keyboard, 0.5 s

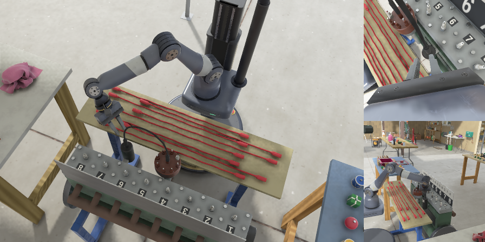R -216 1270 678, 42 82 -40, -69 0 -72, 27. Base. Camera 1419, 4 87 50, 100 -4 0

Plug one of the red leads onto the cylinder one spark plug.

> d2 r1 w64 i14 e1 j15 z28
